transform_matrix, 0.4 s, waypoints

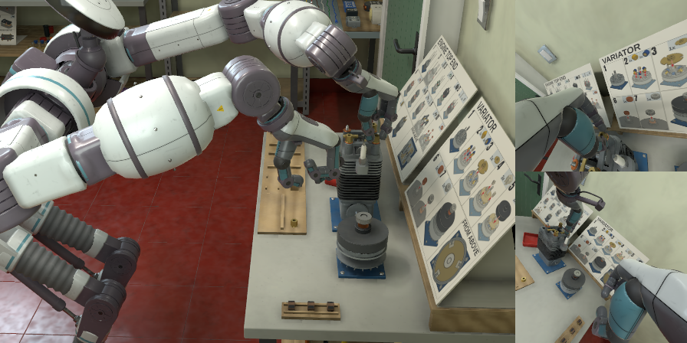R 718 -490 287, 0 0 -100, 94 34 0, 9, tips 24 37 133, 26 79 135, 9 54 93. L 881 -175 243, 5 3 -100, -82 -57 -5, 1, tips 19 -42 153, 27 -71 155, 9 -56 86. Base. Camera 686 -1513 896, -5 87 -49, 100 5 -1
right matrix: -0.337 0.942 0.000 0.718 0.942 0.337 -0.002 -0.490 -0.002 -0.001 -1.000 0.287; gripper: 0.009; thumb: 0.024 0.037 0.133; index: 0.026 0.079 0.135; middle: 0.009 0.054 0.093
left matrix: 0.568 -0.822 0.045 0.881 -0.823 -0.568 0.028 -0.175 0.003 -0.053 -0.999 0.243; gripper: 0.001; thumb: 0.019 -0.042 0.153; index: 0.027 -0.071 0.155; middle: 0.009 -0.056 0.086
base: 0.000 0.000 0.000

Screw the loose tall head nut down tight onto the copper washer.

right matrix: -0.337 0.942 0.000 0.718 0.942 0.337 -0.003 -0.490 -0.002 -0.001 -1.000 0.286; thumb: 0.024 0.038 0.133; middle: 0.009 0.054 0.092
left matrix: 0.568 -0.822 0.045 0.881 -0.823 -0.567 0.028 -0.174 0.003 -0.053 -0.999 0.243; gripper: 0.002; thumb: 0.015 -0.041 0.153; index: 0.032 -0.074 0.155
